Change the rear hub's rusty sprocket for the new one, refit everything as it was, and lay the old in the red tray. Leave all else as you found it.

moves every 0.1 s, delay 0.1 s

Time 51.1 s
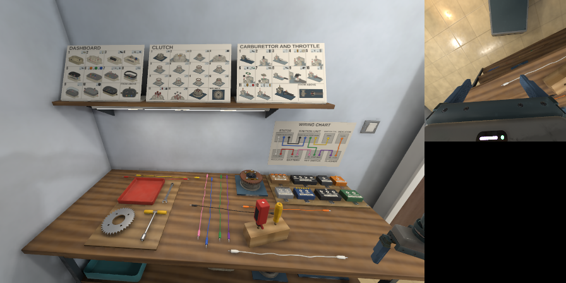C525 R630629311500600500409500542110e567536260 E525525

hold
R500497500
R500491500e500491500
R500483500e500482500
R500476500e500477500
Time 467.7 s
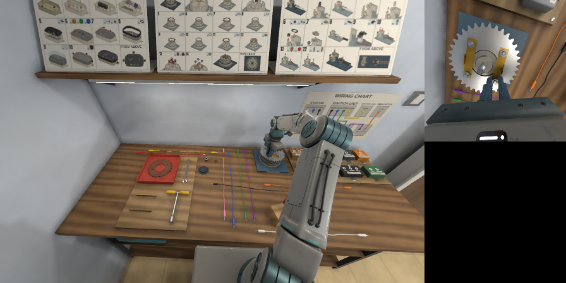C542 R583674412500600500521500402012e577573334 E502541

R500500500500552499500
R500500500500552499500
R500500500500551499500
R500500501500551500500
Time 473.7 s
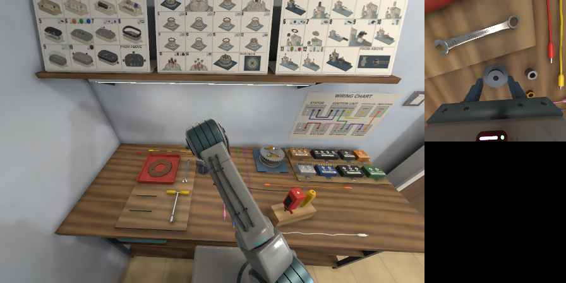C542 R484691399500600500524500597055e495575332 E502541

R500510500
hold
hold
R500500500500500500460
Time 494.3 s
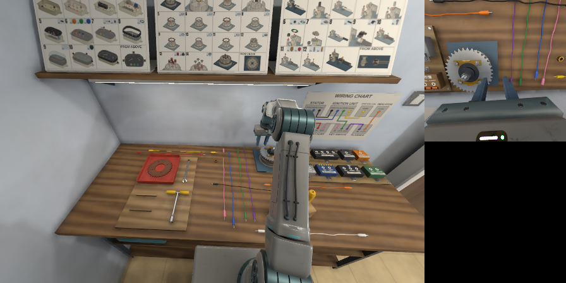C542 R570658419500600500400500498034e553567338 E502541

R448512499500489500500
R448514499500488500500
R448515499500488500500
R449517499500488500500
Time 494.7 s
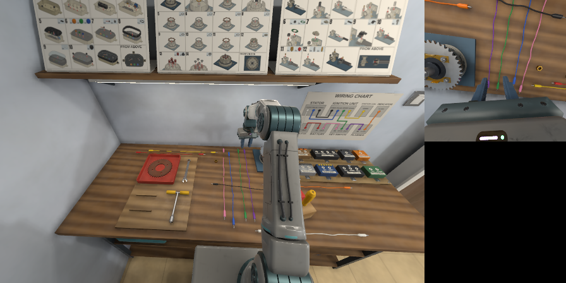C542 R545663418500600500402500481034e544566339 E502541

R450519500500488500500
R451521500500488501500
R453524499500489501500
R455527499500490500500
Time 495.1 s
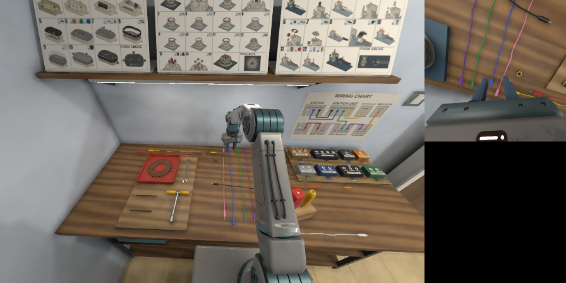C542 R523672418500600500407500464034e535570342 E502541

R460530499500491500500
R469531500500493500500
R481527500500495500500
R491521500500496500500
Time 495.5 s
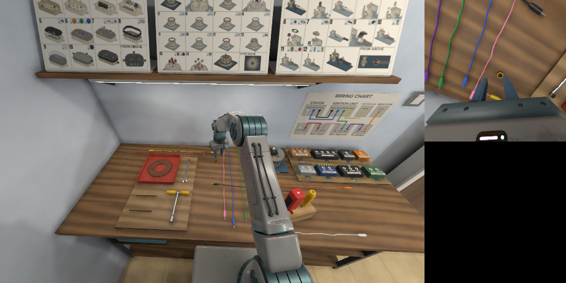C542 R508682417500600500412500453034e527578346 E502541

R497513500
hold
hold
hold
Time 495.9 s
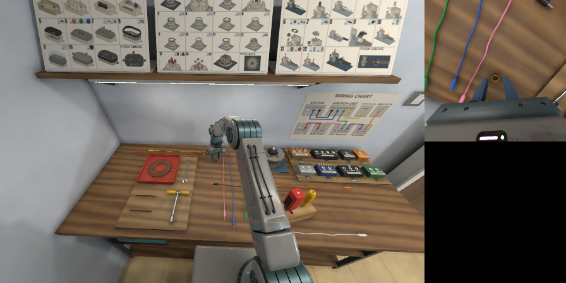C542 R504690417500600500414500449034e525582347 E502541

R500500500
R500501500
R500505499
R500510499
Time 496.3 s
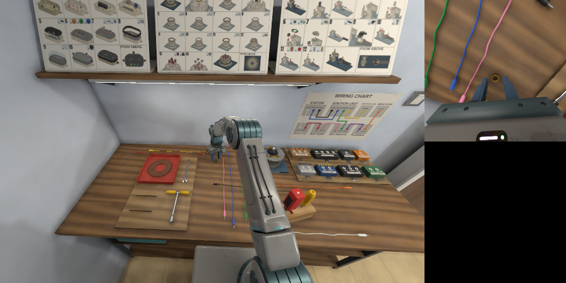C542 R504691417500600500414500449034e525582348 E502541

R500512500
R500510500
R500506500
R500502500500500500466
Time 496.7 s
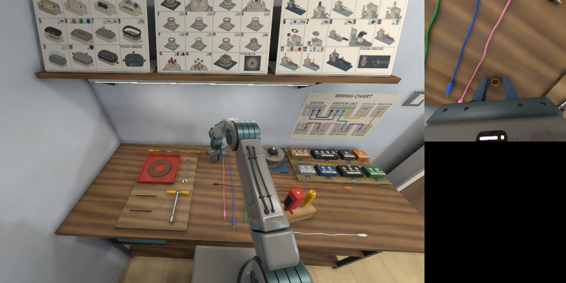C542 R504695417500600500414500449034e524584349 E502541

R500500500
hold
hold
R500498500
R501492500
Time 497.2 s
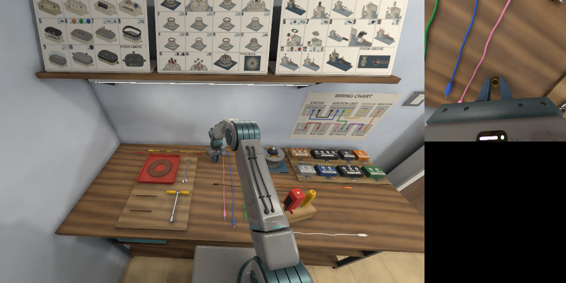C542 R503695417500600500414500449018e524585349 E502541

R503484500500499500500
R510475500500495500500
R518469500500490500500
R529466500500485500500
